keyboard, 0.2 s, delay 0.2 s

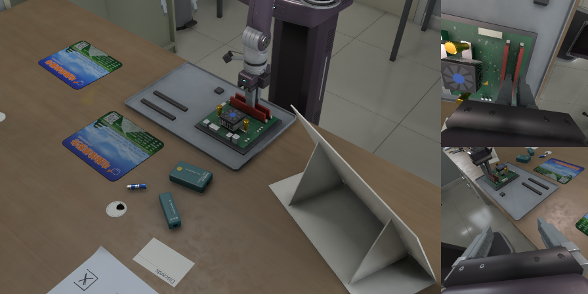R -138 845 1553, 21 59 -78, -96 -2 -28, 94. L 98 950 1182, 0 100 0, 65 0 76, 15. Base. Camera 1002, 0 69 72, 100 0 0

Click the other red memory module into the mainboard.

L> d1 r15 i1
